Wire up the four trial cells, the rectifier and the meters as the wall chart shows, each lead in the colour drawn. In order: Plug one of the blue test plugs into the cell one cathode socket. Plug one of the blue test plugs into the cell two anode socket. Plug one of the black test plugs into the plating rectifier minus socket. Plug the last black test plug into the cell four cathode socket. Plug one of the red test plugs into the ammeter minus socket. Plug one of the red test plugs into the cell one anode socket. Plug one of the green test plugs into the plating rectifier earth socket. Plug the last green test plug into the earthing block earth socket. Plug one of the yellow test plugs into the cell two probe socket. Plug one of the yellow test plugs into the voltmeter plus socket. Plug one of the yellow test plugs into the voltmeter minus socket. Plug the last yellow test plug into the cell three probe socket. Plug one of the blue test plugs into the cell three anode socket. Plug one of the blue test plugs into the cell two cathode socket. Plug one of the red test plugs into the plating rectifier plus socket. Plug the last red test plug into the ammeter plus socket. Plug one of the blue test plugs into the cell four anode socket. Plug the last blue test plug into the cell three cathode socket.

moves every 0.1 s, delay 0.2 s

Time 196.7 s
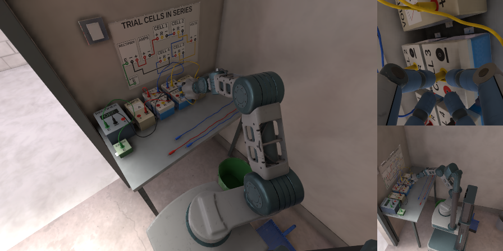C550 R493644433457566562456544422023t500479657i523500658m500521658r479500658e544567335 E466550

R510474477472513509500
R508479472468517509500
R507487465465520508500
R504496459464522506500
R502504458463523504500
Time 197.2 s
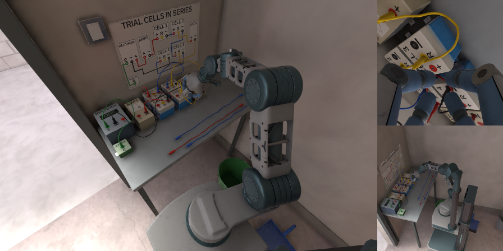C550 R499633419458583538433500426023t500479657i521500658m500521658r479500658e548559330 E466550

R501511458463523501500
R501517459464523499500
R499521462467522497500
R497525467470520496500e494511526
R493528475475516495500
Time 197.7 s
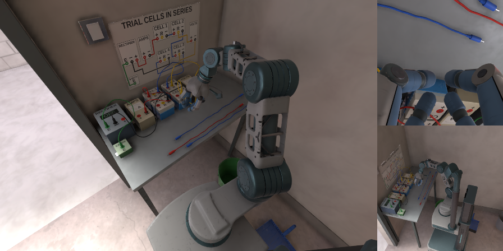C550 R500637396463593497411464474023t500479657i521500658m500521658r479500658e548558335 E466550

R491529482481512495500
R490525488487508497500
R492519492491505498500
R496510497
R498503499499501499500
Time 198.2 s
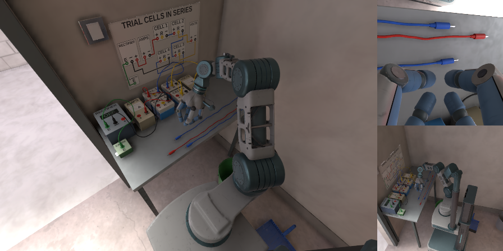C550 R497651384467590472406468508023t500479657i521500658m500521658r479500658e544563346 E466550

hold
R500500500500500500500
R500500501
hold
R500500499
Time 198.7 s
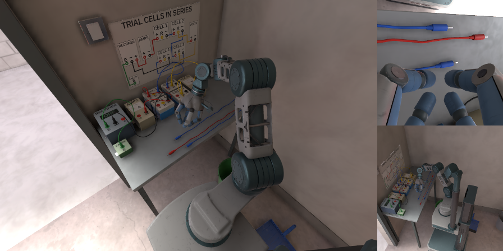C550 R496652384467590471405469511023t500479657i521500658m500521658r479500658e543564348 E466550

R496502496
R492505493
R488507490
R486509487
R485510486
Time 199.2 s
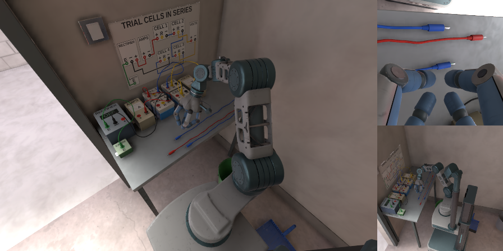C550 R494654382467590471405469511023t500479657i521500658m500521658r479500658e542564347 E466550

R485511487
R490513491
R495515495
R498515499
R499514500
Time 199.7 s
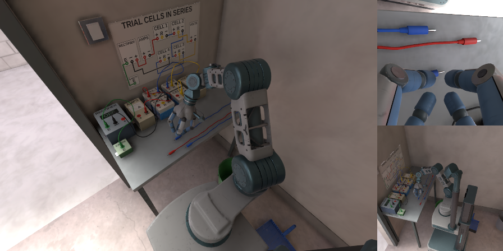C550 R487660375468590471405469511023t500479657i521500658m500521658r479500658e538564345 E466550

R500512500
R500510500t500505500i494500500m500494500r505500500
R500507500
R500505500t500505500i494500500r505500500
R500503500t500502499i496500498m500496498r504500498
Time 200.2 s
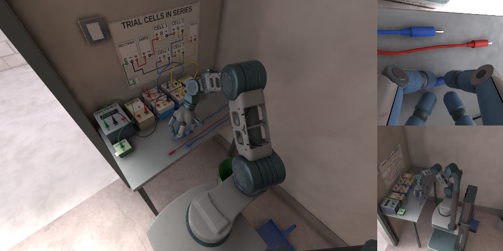C550 R487666375467590471405469511021t500480657i520500658m500520658r480500658e537566347 E466550

R500503500t500506497i489500495m500489495r510500495
Rt500502499i496500498m500496498r503500498
R500502500t500505498i493500497m500493497r507500497
R500502500t500508496i488500493m500488493r513500493
R500503500t500511495i484500491m500484491r517500491
R500504500t500511494i484500491m500484491r518500490
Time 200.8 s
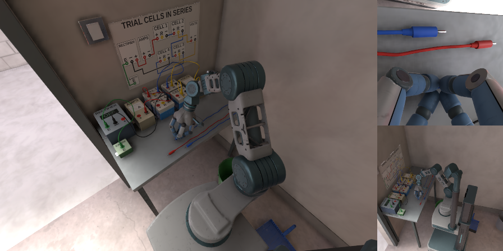C550 R487668375467590471405469511006t500486656i511500656m500511656r486500656e537567348 E466550

R500504499m500485491
Rt500511494i484500490
Rm500485490r519500489
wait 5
R499500500
R500497500
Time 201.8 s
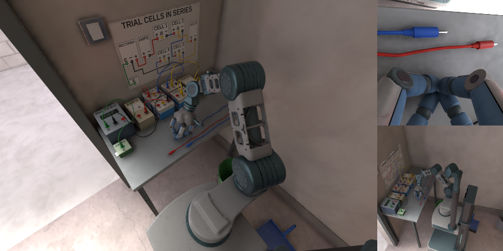C550 R487668376467590471405469510003t500487656i509500655m500509655r487500656e536567348 E466550

R500494500
R500493499
hold
hold
hold
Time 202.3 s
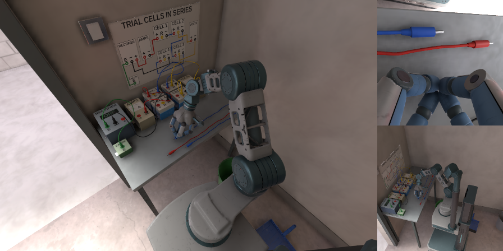C550 R487666375467590471405469511003t500487656i509500655m500509655r487500656e537566347 E466550

R500493500501500500500t500519488i473500480m500474481r530500479
R500484501503499500500t500528480i461500465m500462466r542500464
R500476502505498501500t500529478i461500464m500461464r543500462
R500471506508497501500
R500471513514494500500
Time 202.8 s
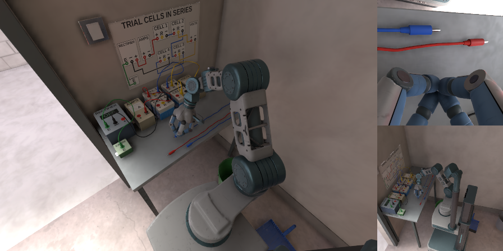C550 R487662376467591473405469509002t500487656i508500655m500508654r487500656e537564345 E466550

R499473519519491499500e504489474
R498475525524489498500e503491472
R498477529526487497500
R499479530527487496500
R498481531528487495500
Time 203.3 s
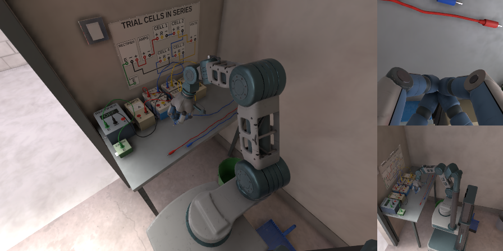C550 R486648386470595499406470484002t500487656i508500654m500508654r487500656e540558333 E466550

R499482531528487493500
R499484532527488492500
R499486533527489491500
R499487533527489489500
R498488534527489488500
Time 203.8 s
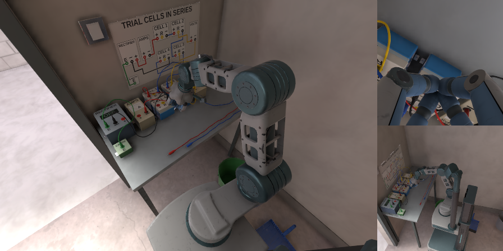C550 R486638402474590534411492455002t500487656i508500654m500508654r487500656e540554323 E466550

R498491534527490487500
R498496531525492487500
R498500528522493488500
R498506524519494489500
R499512520517496490500e482514512
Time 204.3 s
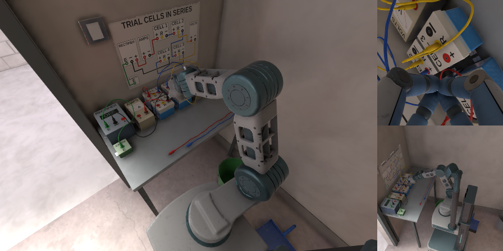C550 R485632422482568571425537445002t500487656i508500654m500508654r487500656e535555324 E466550

R498519515513497492500e482516513
R498522510510498494500e483517512
R498519507507498496500
R499514505505499497500
hold
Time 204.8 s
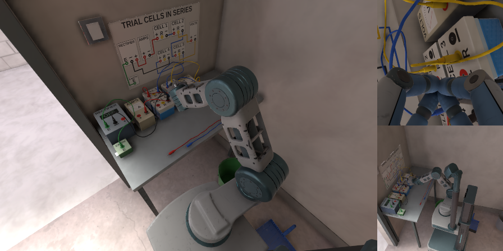C550 R484640430485551585436560453002t500487656i508500654m500508654r487500656e526562330 E466550

R500503501501500499500
hold
hold
R499503501
R499505501
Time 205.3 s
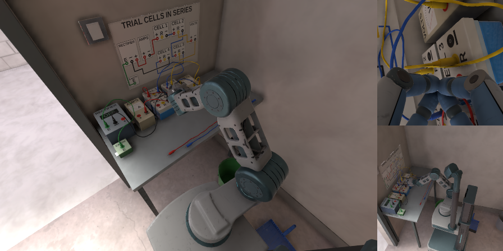C550 R484642432486548586437563454002t500487656i508500654m500508654r487500656e523565332 E466550

R500505501
R501503500
R501503500
R500503500
R500503500
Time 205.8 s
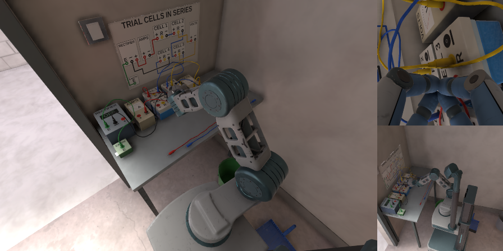C550 R483644432486548586437563454002t500487656i508500654m500508654r487500656e522565333 E466550

R500503500
hold
R500502500
R500502500
hold
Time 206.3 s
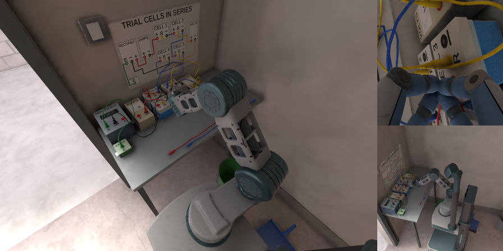C550 R483645432486548586437563454002t500487655i508500654m500508654r487500656e522566333 E466550

hold
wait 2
R500500499494500499500t500531476i459500459m500459460r546500457
R500499498488500498500t500533474i457500455m500457456r547500453
R500499497486500498500t500533473i456500454m500457455r548500452
R500500497487500498500
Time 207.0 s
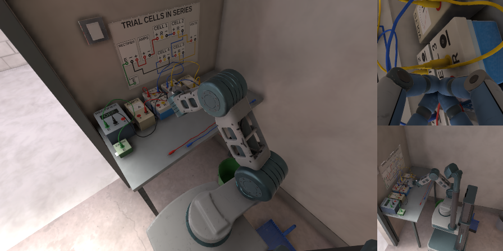C550 R484645432486551585438562453001t500487655i508500654m500508654r487500656e522565333 E466550

R500502497491500498500
R500505497
R500507496
R500507497
R500509497
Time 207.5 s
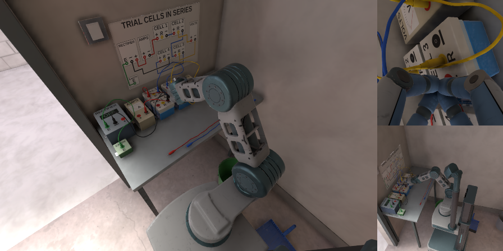C550 R484646431488565575439555443001t500487655i508500654m500508654r487500656e524563334 E466550

R500511497
R500511497
R500511497
hold
hold
